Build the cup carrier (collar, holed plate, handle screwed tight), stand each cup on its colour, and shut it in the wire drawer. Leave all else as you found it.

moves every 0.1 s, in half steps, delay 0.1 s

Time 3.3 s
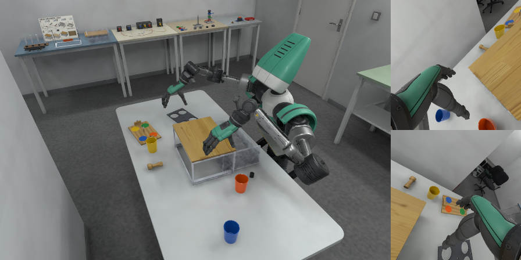C536 R471673553500600500401500483096t515488623i521606624m504606625r487607622l472604602e530663625 L525665449500600500598500519096t515512623i521394624m504394625r487393622l472396602e607666417

hold
B497500506
B488498521
B477496539
B469495553
B466495558
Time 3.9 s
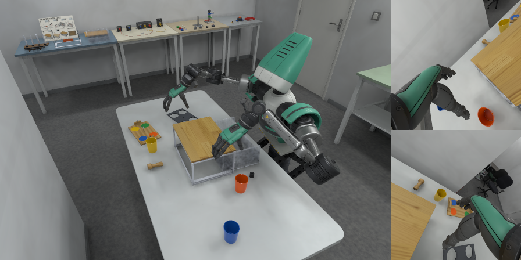C536 R478674541500600500404501473096t515488623i521606624m504606625r487607622l472604602e531663619 L542666442501600500596499529096t515512623i521394624m504394625r487393622l472396602e628666419

B468495554
R497502501 B476496541
B487498523
hold
hold
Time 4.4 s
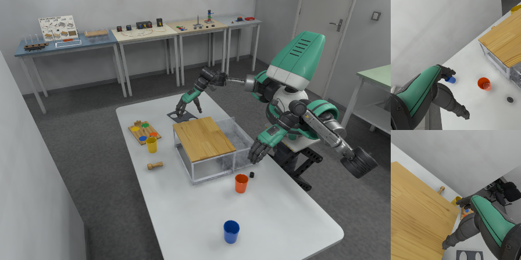C536 R491673528500600500408500461096t515488623i521606624m504606625r487607622l472604602e532663611 L567665438500600500591500541096t515512623i521394624m504394625r487393622l472396602e654666425

hold
hold
hold
hold
hold
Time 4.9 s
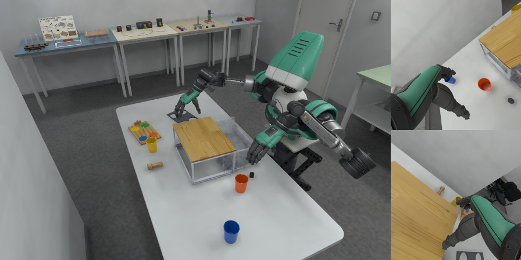C536 R491673527500600500408500461096t515488623i521606624m504606625r487607622l472604602e532662611 L566665437500600500591500540096t515512623i521394624m504394625r487393622l472396602e654666425

L498500499
hold
hold
hold
Lr500502501
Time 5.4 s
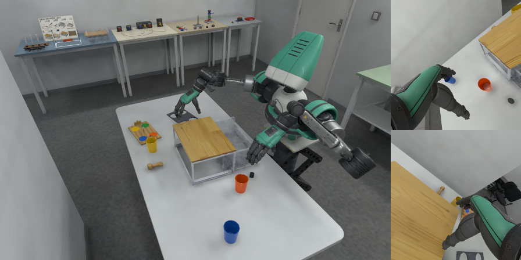C536 R491673527500600500408500461096t515488623i521606624m504606625r487607622l472604602e532663611 L566665437500600500591500540096t515512623i521394624m504394625r487393622l472396602e654666425

Li501500500m501500500r500525500l501510505
Li502500500m502500500r501555484l504540505
Li502500500r502559458l507562483
Lr502538446l506552457
Lr501512463l503524456
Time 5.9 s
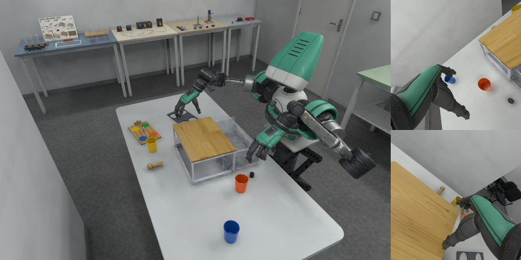C536 R491673527500600500408500461096t515488623i521606624m504606625r487607622l472604602e532663611 L566665437500600500591500540096t515512623i523394624m506394625r490460575l479462576e654666425

Lr501501485l500502475
Lr500500496l500499491
L500506504500504500500t500497501i501506501m500503500l500499496
L502528518500520500500t500491501i501512501m500509500
L504552534500538500500t500489501i500514501m500512500
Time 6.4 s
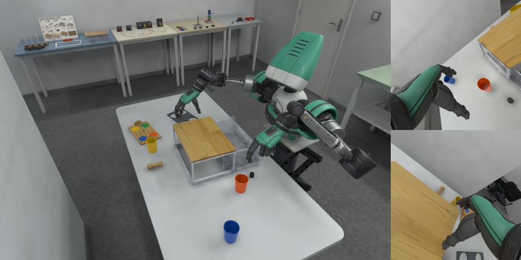C536 R491673527500600500408500461096t515488623i521606624m504606625r487607622l472604602e532663611 L566668439501600500594500535094t515509624i524401625m506397625r490460566l478461560e655667425

L508574546500554500500t500489500i500512500m500512500
L509586555502564501500t500488500i500511500m500512500
L507592560502568501500t500488500i500511500m500512500
L507594560502570501500t500486500i500511500m500512500
L507594560502570501500t500488500i500510500m500512500
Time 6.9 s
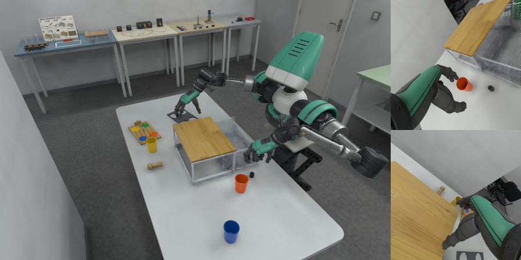C536 R491673527500600500408500461096t515488623i521606624m504606625r487607622l472604602e532663611 L568690453501600499598499479056t515489624i524420626m506417625r490460566l478461560e668668427

L508592559501570503500t500490500i500505500m500505500
L506590558501568503500t500497500i500503500m500505500
L505584553502562501500t500498500m500503500
L505566543502548501500t500498499i500503499r500500499
L504546529500534500500t501488498i499507499m500506499r500500497l501500498
